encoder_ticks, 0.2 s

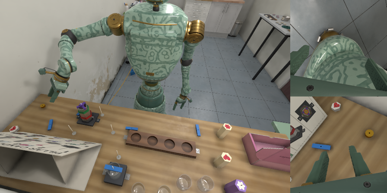R joints 57 72 -60 108 62 -93 -69, 522 -496 969, 49 -47 -74, -69 -73 1, 41. L joints -26 2 16 48 109 -30 123, 39 289 473, 39 -18 -90, 61 -68 40, 110. Torso joints 337. Base. Camera 932 88 1522, -68 -10 -72, -18 98 3
2700,2867,1363,3273,2754,986,1257,41,1751,2076,2233,2594,3292,1708,3448,110,337,0,0,2048

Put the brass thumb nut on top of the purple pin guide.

2665,2897,1360,3208,2706,1088,1221,41,1751,2076,2232,2594,3292,1708,3449,110,337,0,0,2048
